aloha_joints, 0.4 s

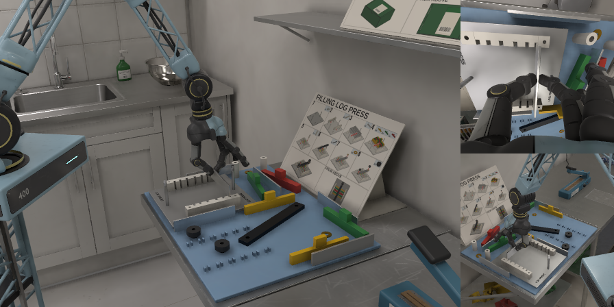R joints -52 33 -11 120 19 21 -13, 490 409 899, 8 10 -99, 77 62 13, 0, tips 0 -11 175, 30 99 175, 0 10 177, -30 99 175. Torso joints 523. Camera 896 -881 1489, -24 90 -37, 97 24 -4
[-0.909, 0.574, -0.189, 2.091, 0.333, 0.371, -0.224, 0.00, 0.000, -0.011, 0.175, 0.030, 0.099, 0.175, 0.000, 0.010, 0.177, -0.030, 0.099, 0.175, 0.523]

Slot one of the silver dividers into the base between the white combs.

[-0.912, 0.583, -0.192, 2.091, 0.331, 0.362, -0.222, 0.00, 0.000, 0.016, 0.159, 0.030, 0.099, 0.175, 0.000, -0.033, 0.148, -0.030, 0.099, 0.175, 0.523]
